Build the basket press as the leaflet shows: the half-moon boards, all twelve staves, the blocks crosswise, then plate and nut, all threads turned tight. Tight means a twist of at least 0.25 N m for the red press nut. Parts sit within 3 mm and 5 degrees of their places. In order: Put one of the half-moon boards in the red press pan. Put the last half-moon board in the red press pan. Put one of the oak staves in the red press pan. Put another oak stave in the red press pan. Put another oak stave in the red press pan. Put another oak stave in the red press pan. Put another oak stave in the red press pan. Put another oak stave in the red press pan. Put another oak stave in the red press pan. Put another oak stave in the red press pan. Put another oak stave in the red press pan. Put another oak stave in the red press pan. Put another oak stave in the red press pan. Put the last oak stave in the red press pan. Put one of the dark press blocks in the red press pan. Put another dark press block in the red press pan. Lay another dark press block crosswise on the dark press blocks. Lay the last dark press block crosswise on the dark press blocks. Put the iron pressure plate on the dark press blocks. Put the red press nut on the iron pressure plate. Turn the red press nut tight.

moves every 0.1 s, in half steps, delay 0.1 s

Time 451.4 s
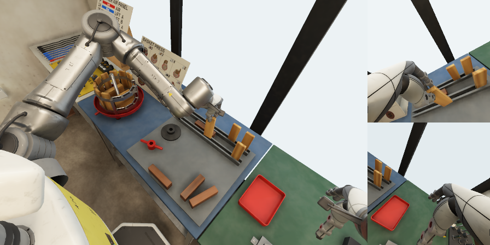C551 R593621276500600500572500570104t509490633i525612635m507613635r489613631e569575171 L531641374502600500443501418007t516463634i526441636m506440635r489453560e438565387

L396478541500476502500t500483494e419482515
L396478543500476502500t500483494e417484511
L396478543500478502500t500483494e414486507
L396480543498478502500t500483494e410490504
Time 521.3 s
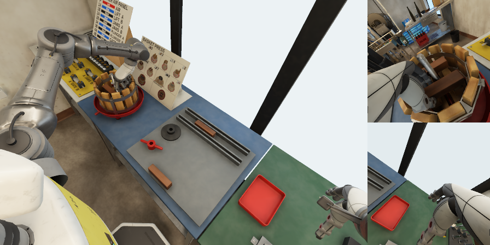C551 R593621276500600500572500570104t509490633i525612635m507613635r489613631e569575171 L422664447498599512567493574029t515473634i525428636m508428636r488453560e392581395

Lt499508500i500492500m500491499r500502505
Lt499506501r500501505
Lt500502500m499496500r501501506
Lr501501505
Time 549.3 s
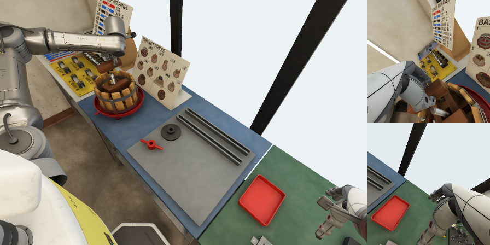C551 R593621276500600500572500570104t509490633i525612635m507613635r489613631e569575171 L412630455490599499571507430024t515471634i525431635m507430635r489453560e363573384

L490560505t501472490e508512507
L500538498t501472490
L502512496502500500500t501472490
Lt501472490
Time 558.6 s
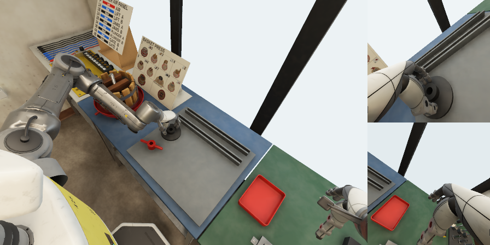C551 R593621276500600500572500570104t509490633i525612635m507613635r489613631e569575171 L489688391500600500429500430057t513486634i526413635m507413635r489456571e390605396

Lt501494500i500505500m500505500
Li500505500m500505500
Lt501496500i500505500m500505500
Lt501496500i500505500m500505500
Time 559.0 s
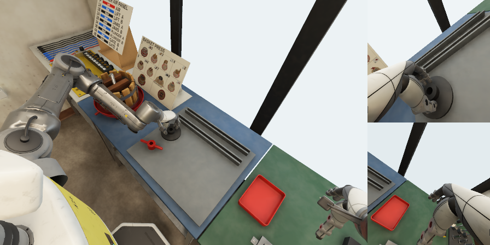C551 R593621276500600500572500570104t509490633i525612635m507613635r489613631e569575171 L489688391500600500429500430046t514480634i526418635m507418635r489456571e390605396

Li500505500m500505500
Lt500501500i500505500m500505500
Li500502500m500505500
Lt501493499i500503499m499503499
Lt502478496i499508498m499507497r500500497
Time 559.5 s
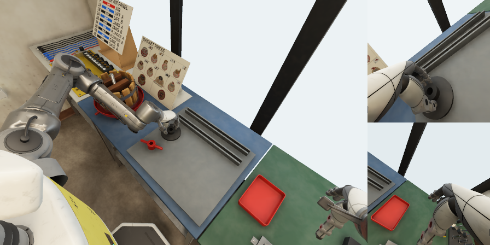C551 R593621276500600500572500570104t509490633i525612635m507613635r489613631e569575171 L489688391500600500429500430040t514480634i526424636m507424636r489456571e390605396

Lt503467491i498514497m499513495
Lt503465489i498515496m500515494r500500497
Lt503466489i498518495m500516494r500500497
Lt503469491i498517496m500515495r500500497
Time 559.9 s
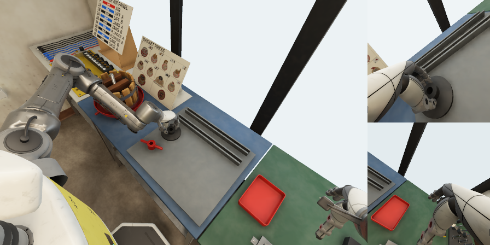C551 R593621276500600500572500570104t509490633i525612635m507613635r489613631e569575171 L488688391500600500428500430036t514476634i526424635m507424635r489456568e390605396

Lt502476494i498513497m499512497r500500497
Lt502476493r500499497
Lt502475493r500499497
L496484500t502475493r500499497
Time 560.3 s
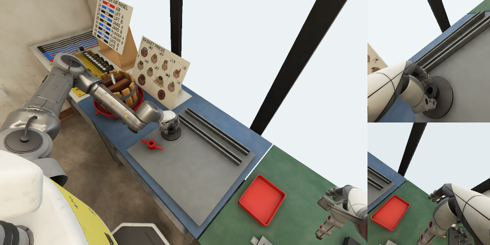C551 R593621276500600500572500570104t509490633i525612635m507613635r489613631e569575171 L489688391500600500429500430036t514476634i525424635m506425635r489456564e390605396

L492460502t502475494r500499497
L481432513500506500500t502474493i499514496m500513495e472444498
L460410527500512500500t502471491i498516496m500514494r500499499e445422487
L438408538500514500500t502467489i498517495m500516493e420416477
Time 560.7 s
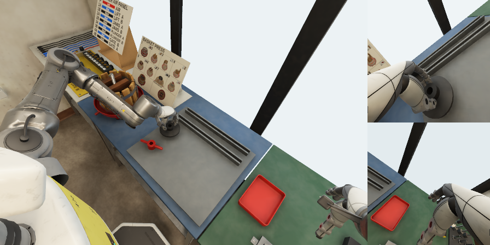C551 R594621276500600500572500570104t509490633i525612635m507613635r489613631e569575171 L486680393500600500427500432036t514476634i526424636m506425636r489454561e387599396

L429418545500516498500t503466489i498518495e414424467
L425426549500518500500t503466489
L425428551500520500500t502466489
L425428551500518500500t502466489
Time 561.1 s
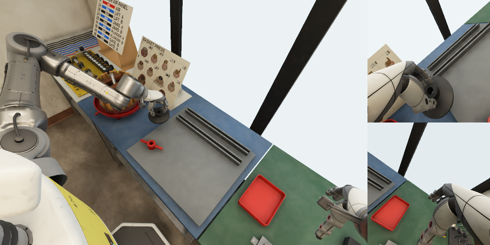C551 R593621276500600500572500570104t509490633i525612635m507613635r489613631e569575171 L473666402500600500420500440035t514476634i526425635m507425635r489454560e369583389

L425428549500518500500t502466488
L425428547500518500500t502466488
L425428549500518500500t502466488
L425432551500518502500t502466489
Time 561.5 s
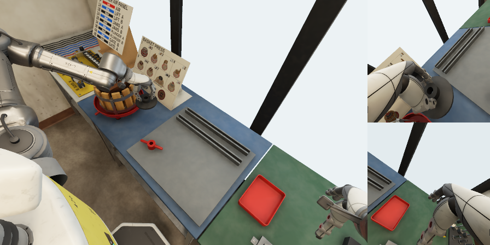C551 R593621276500600500572500570104t509490633i525612635m507613635r489613631e569575171 L456650414501600500412500453035t514476634i527425636m507425635r489454560e353573379

L423434551502520502500t502466489i497518495
L421436551500520502500t502466489
L419440551500520502500t502466489
L419444551500522502500t502466489
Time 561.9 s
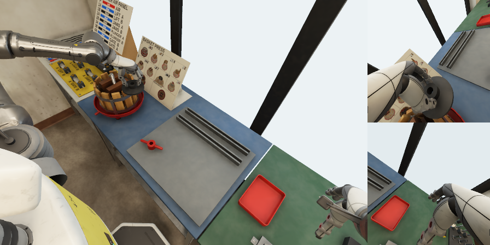C551 R593621276500600500572500570104t509490633i525612635m507613635r489613631e569575171 L439638425501600500406501466035t514476634i526425636m507425635r489454560e345568370

L417448553500522502500t502466489
L415458555500522502500t502466489
L413476558500522502500t502466489
L419492551500520502500t502466489
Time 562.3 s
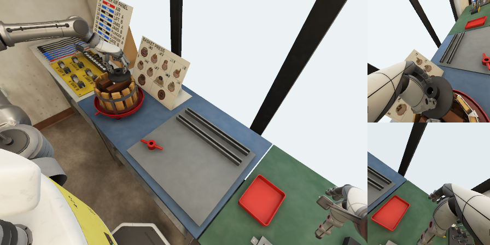C551 R593621276500600500572500570104t509490633i525612635m507613635r489613631e569575171 L422630437501600500402501481035t514476634i526425636m507425635r489454560e342567367

L434502540500518502500t502466489
L457502525500512502500t502466489
L483498509t502466489
Lt502466489
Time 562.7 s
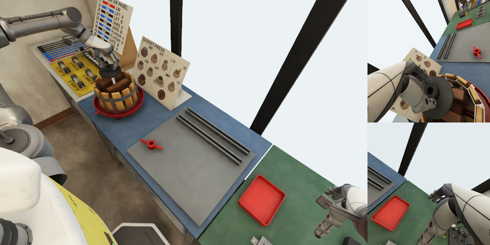C551 R593621277500600500572500570104t509490633i525612635m507613635r489613631e569575171 L410631446501600500400501492035t514476634i526425636m507425635r489454560e344568369

Lt502466489
L500492496500500502500t502466489m500516494
Lt502466489
Lt502466489
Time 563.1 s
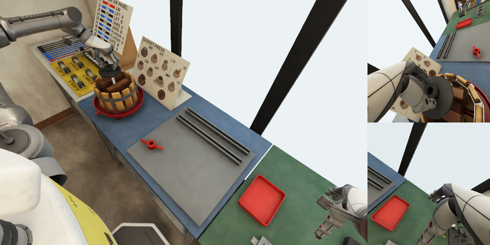C551 R593621276500600500572500569104t509490633i525612635m507613635r489613631e569575171 L410631446500600500400500492035t514476634i526425636m507425635r489454560e345568370

Lt502466489
L502492494t502466489
L501490490t502466489
Lt502466489
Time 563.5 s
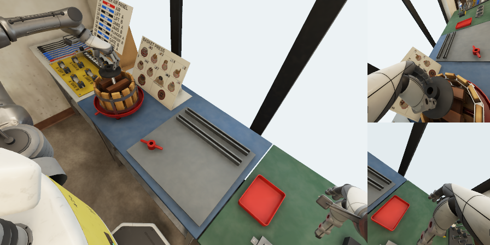C551 R593621277500600500572500570104t509490633i525612635m507613635r489613631e569575171 L410631446500600500400500492035t514476634i526425636m507425635r489454560e345568370

Lt502466489
Lt502466489
L502492496t502466489
Lt502466489
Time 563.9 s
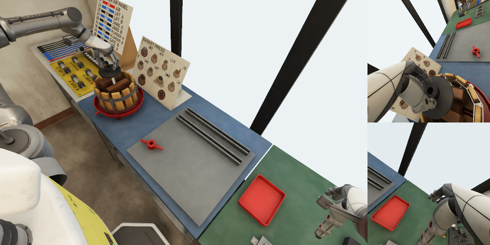C551 R593621276500600500572500570104t509490633i525612635m507613635r489613631e569575171 L410631445500600500400500492035t514476634i526425636m507425635r489454560e344568370

L502498496498500498500t502466489
L500506500496500498500t502466489
L500514500t502466488
L500518498498500500500t502466488
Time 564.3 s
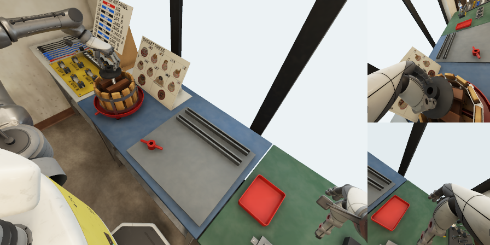C551 R593621276500600500572500570104t509490633i525612635m507613635r489613631e569575171 L410633445501600498400501492035t514476634i526425636m507425635r489454560e345568371

L500526496t502466489
L500532496t502466489
L500536494t502466489
L500534496t502466488
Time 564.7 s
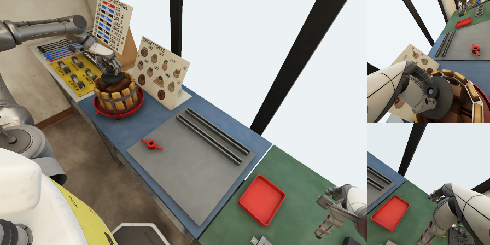C551 R593621276500600500572500570104t509490633i525612635m507613635r489613631e569575171 L410641445501600497400500492035t514476634i526425636m507425635r489454560e347569372

L498526496t502466488
L498516494t502466488
L498504494t502466488
Lt502466489m499516494
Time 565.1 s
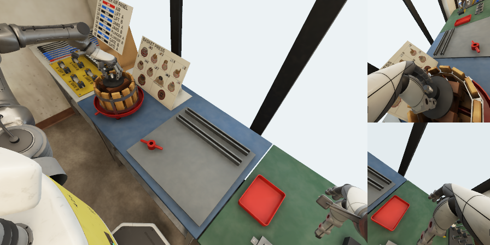C551 R593621277500600500572500570104t509490633i525612635m507613635r489613631e569575171 L410647445501600498400501492035t514476634i526424636m507425635r489454560e348570373

Lt502466489
Lt502466489
L500492496t502466489
Lt502466489
Lt502466489
Lt502466488
Lt502466488
L500498496t500482496i498510498m500508498
L498500496t500500501i500501500m500501500
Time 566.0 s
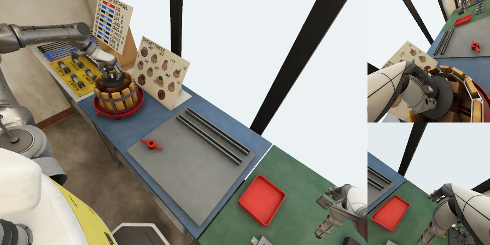C551 R593621277500600500572500570104t509490633i525612635m507613635r489613631e569575171 L410647445501600498400501492035t514476634i526424636m507425635r489454560e348570373

Lt500501500i500499500m500499500
L498500496
Lt500500499i500499500m500500499
L498500496m500499500
Lt499504500i500495500m500495500
Lt499507500i500492499m500491500r500502505
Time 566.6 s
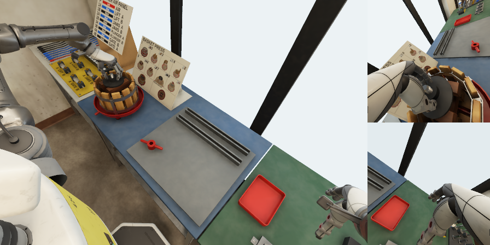C551 R593621276500600500572500570104t509490633i525612635m507613635r489613631e569575171 L410647445501600498400501492040t514478634i526422636m507422635r489454560e348570373

Lt499508500i499490499m500487500r500501506
Lt499506500m500487500r500501506
Li500497500r500501506
Lt500501500m500499500
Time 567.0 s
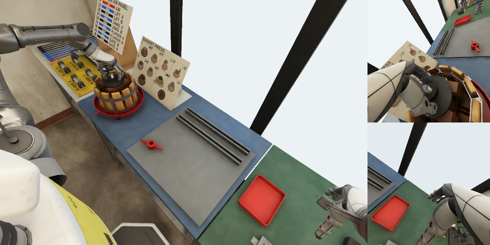C551 R593621276500600500572500570104t509490633i525612635m507613635r489613631e569575171 L410647445501600498400500492060t513486634i525412635m507409635r489455566e348570373

L502484496500502500500m500504500r500501503
L503458492500504500500m500505500
L511448481500512500500
L522458465500524500500
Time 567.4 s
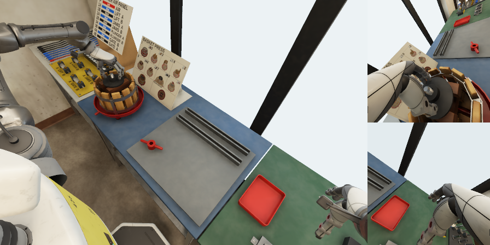C551 R593621276500600500572500570104t509490633i525612635m507613635r489613631e569575171 L410644445501600497400500493061t512487634i526411635m507410635r489457571e347570373

L531478454500534500500
L537494450500538500500
L537506450500538500500
L535510448500538500500
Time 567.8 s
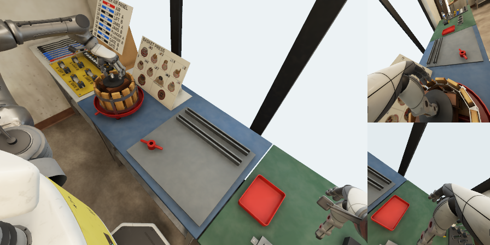C551 R593621276500600500572500570104t509490633i525612635m507613635r489613631e569575171 L416638437500600498401500515060t512487634i526411635m507411635r489457571e347569373

L535510448500538500500
L537508448500538500500
L537510448500538500500
L535510448500538500500
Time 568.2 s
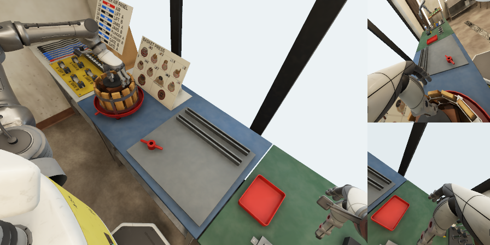C551 R593621276500600500572500570104t509490633i525612635m507613635r489613631e569575171 L424641426499600499409500541060t512487634i526411635m507411635r489457571e350569375

L535512448498538500500
L535516448498538498500
L535520448500538498500
L535522448500538500500e536504524
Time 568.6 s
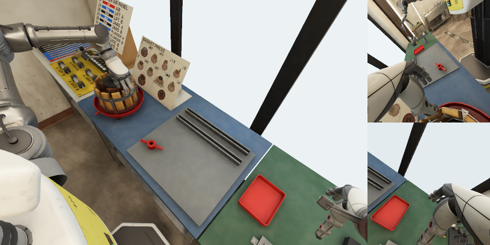C551 R593621276500600500572500570104t509490633i525612635m507613635r489613631e569575171 L430643417499600499422500562060t512487634i526411635m507411635r489457571e354571378

L535524448500538500500
L537528450500538500500
L537532448500538500500
L535536448500538500500
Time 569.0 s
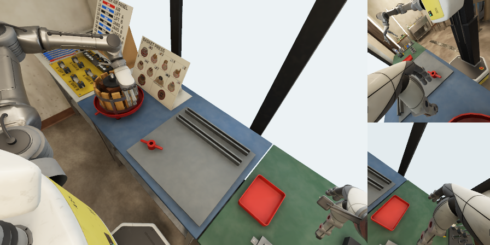C551 R593621276500600500572500570104t509490633i525612635m507613635r489613631e569575171 L439650405499600499445500584060t512487634i526411635m507411635r489457571e361572383

L535538448500538500500
L535538448500538498500
L535538450500538498500
L535536450500538500500e560516526
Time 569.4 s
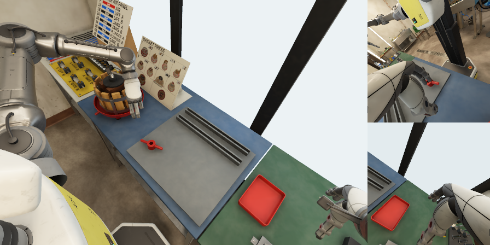C551 R593621276500600500572500570104t509490633i525612635m507613635r489613631e569575171 L447658394499600500471500596060t512487634i526411635m507411635r489457571e370576388

L535536450500538500500
L535538448500538500500
L533540448500538498500
L535538448500538498500
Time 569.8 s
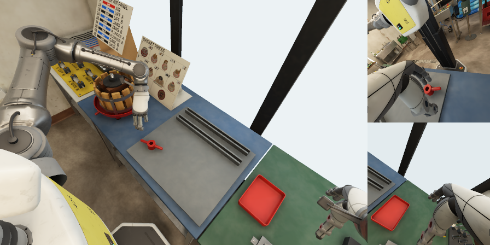C551 R593621276500600500572500569104t509490633i525612635m507613635r489613631e569575171 L453665385499600500495500600060t512487634i526411635m507411635r489457571e382580393

L535536450500538500500e569524516
L535538450500538500500e573526513
L529534454500534500500e567526510
L524526462500528498500e557524506
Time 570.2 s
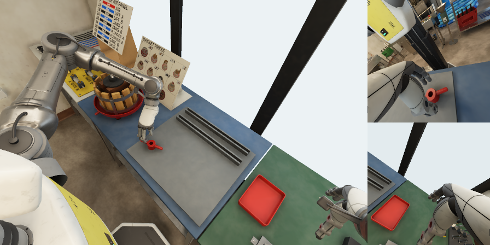C551 R593621276500600500572500569104t509490633i525612635m507613635r489613631e569575171 L462675373499600500527500596060t512487634i526411635m507411635r489457571e396586397

L514516475500518498500
hold
L498500496
hold
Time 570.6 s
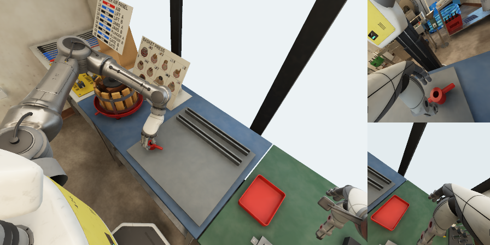C551 R593621276500600500572500570104t509490633i525612635m507613635r489613631e569575171 L466679368500600500540500592060t512487634i526411635m507411635r489457571e403589397

hold
hold
L498500500
L498500502
L496500502
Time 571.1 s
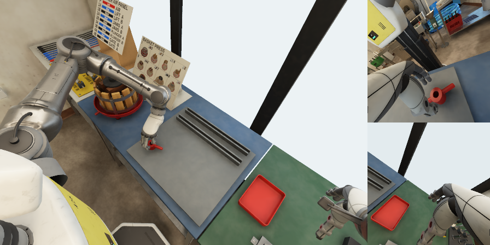C551 R593621276500600500572500569104t509490633i525612635m507613635r489613631e569575171 L466679368500600500540500592060t512487634i526411635m507411635r489457571e403589397

hold
L498500500
hold
L498500500t500499500i500502500m500501500
L496516500500502500500t501495500i500505500m500505500
L496534500i500505500
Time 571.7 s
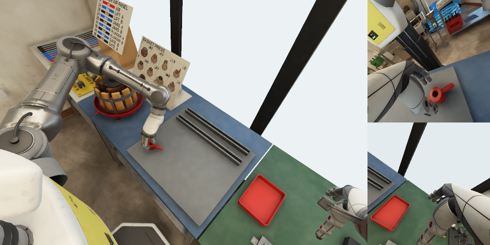C551 R593621276500600500572500570104t509490633i525612635m507613635r489613631e569575171 L466679368500600500540500592060t512487634i526411635m507411635r489457571e403589397

L496542500t501496500i500505500m500505500
L496538500t501496500i500505500m500505500
L496524498t501496500i500505500m500505500
L498508498t501496500i500505500m500505500
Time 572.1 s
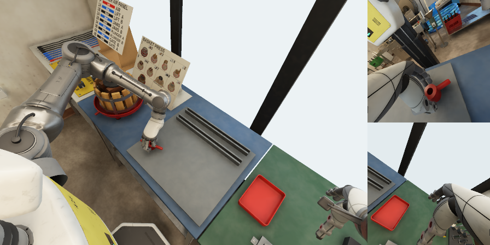C551 R593621276500600500572500570104t509490633i525612635m507613635r489613631e569575171 L465686369500600500541500591049t513482634i526417635m507417635r489457571e405594398

Lt501496500i500504500m500505500
Li500504500m500505500
Lt501496500i500504500m500505500
Lt500501500i499500500m500501500
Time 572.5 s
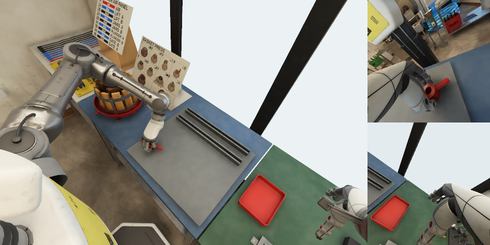C551 R593621276500600500572500570104t509490633i525612635m507613635r489613631e569575171 L465688368500600500541500591038t514478634i526424635m507424636r489457571e405595398

Lt501490498i499504499m500504498r500500499
Lt502479495i499509498m500509496r500500497
Lt503471492i499513497m499513495
Lt502473492r500500497
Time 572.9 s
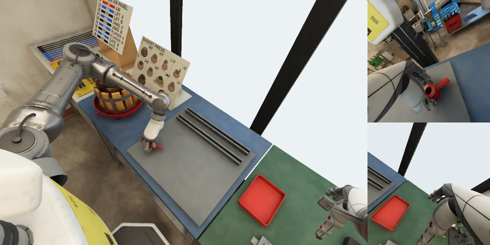C551 R593621276500600500572500570104t509490633i525612635m507613635r489613631e569575171 L465688369500600500541500591035t514476634i526425635m507425635r489457570e405595398

L498496498t502472492i498514496m499514495r500500497
L496474502500496500500t502473492r500500497
L492446506500490500500t502473492r500500497e480462497
L485436517500478500500t502473492r500499497
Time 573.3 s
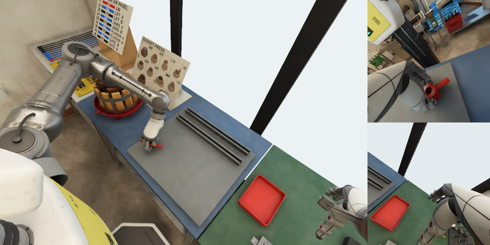C551 R593621276500600500572500570104t509490633i525612635m507613635r489613631e569575171 L465685369500600500539500592034t514475634i526425635m506426635r489457565e404594398

L479440523500468500500t502473492r500499497
L478454529500462500500t502473492
L476466530500460500500t502472492r500499498
L476472530500460500500t502472492
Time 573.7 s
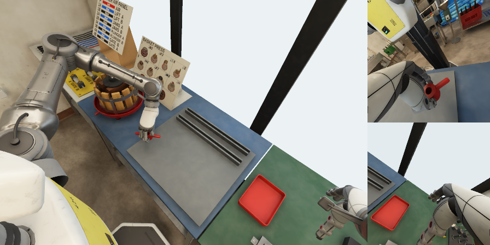C551 R593621276500600500572500570104t509490633i525612635m507613635r489613631e569576171 L461674374500600500516500599034t514475634i526425635m506426635r489456562e394586396

L476474530500460500500t502472492r500498499
L476474530500460500500t501473492e453478487
L476474530500462500500t501473492e453476485
L478472529500462500500t501473492m500513496e457482485
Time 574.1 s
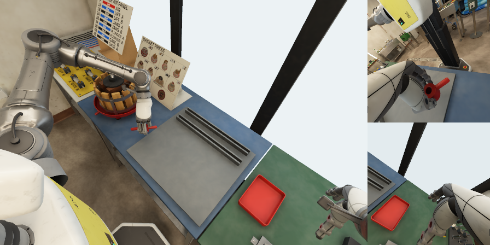C551 R593621276500600500572500570104t509490633i525612635m507613635r489613631e569575171 L457669381500600500487500599034t514475634i526425635m506426635r489454561e382581393

L476474530500460500500t501473492e453482481
L476472530500460500500t501473492
L478472527500460500500t501473492
L478472527502460500500t501473492
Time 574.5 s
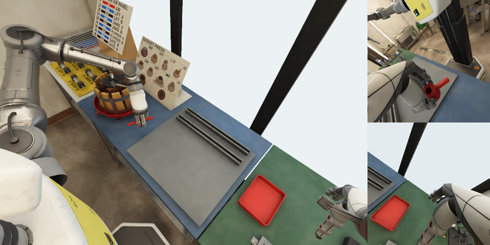C551 R593621276500600500572500570104t509490633i525612635m507613635r489613631e569575171 L452664387500600500459500591034t514475634i526425635m507425635r489454561e371577389

L476472528502462498500t501473492
L476472528500462498500t501473492
L478472527500460500500t501473492
L478472529500460500500t501473492
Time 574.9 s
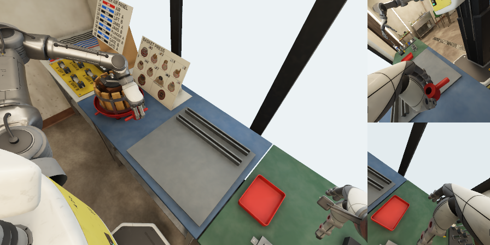C551 R593621276500600500572500570104t509490633i525612635m507613635r489613631e569575171 L447659394500600500435500576034t514475634i526425635m507425635r489454561e362574384

L478472529500460500500t500473492
L478472527500460500500t500473492
L478472527502462500500t500473492
L476472528502462500500t500473492
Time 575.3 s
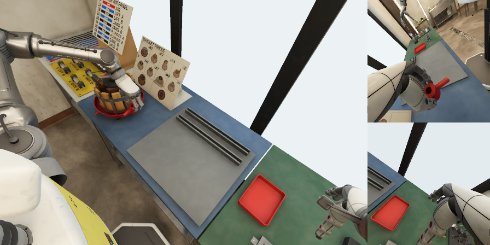C551 R593621276500600500572500570104t509490633i525612635m507613635r489613631e569575171 L443654400500600500415500553034t514475634i526425635m507425635r489454561e354571378

L476472528500460500500t500473492
L478472527500460500500t500473492
L478472527502462500500t500473492
L478472529502462500500t500473492
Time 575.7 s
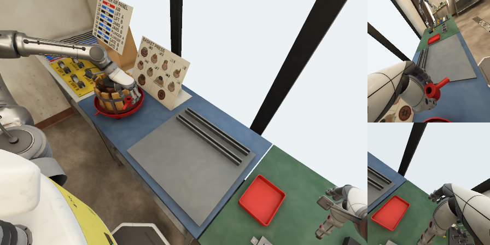C551 R593621276500600500572500570104t509490633i525612635m507613635r489613631e569575171 L438649407500600500404500527034t514475634i526425635m507426635r489454561e347569372

L478472529500460498500t500473492
L478474527500460498500t500473492
L476474528502460500500t500473492
L478472527502460500500t500473492
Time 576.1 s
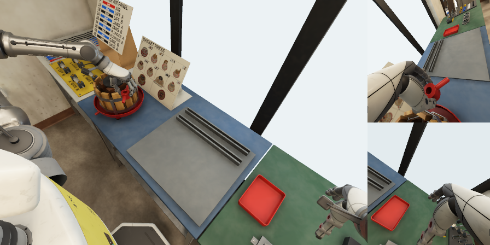C551 R593621276500600500572500570104t509490633i525612635m507613635r489613631e569575171 L433644413500600500400500498034t514475634i526425635m507425635r489454561e341567367

L478472527500460500500t500473492
L478474527500460500500t500473492
L478476527502462500500t499473492
L478476527502462500500t499473492e487502487
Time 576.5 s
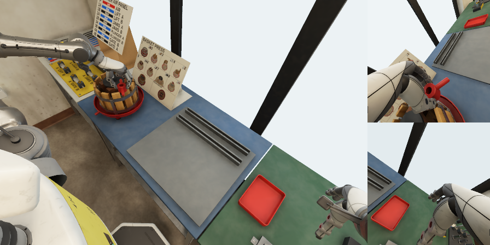C551 R593621276500600500572500570104t509490633i525612635m507613635r489613631e569575171 L429639420500600500405500469034t514475634i526425635m507426635r489454561e338566362

L478474527500460500500t499473492
L478474527500460500500t499473492
L476476526500460500500t499473492
L478478525502460500500t499473492
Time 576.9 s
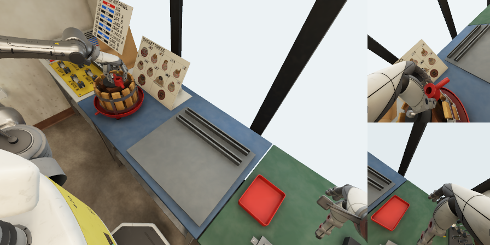C551 R593621276500600500572500570104t509490633i525612635m507613635r489613631e569575171 L425635425500600500416500446034t514475634i526425635m507426635r489454561e335565359

L478478527502460500500t499473492
L478478527502460500500t499473492
L478480527500460500500t499473492
L478482527500460500500t499473492
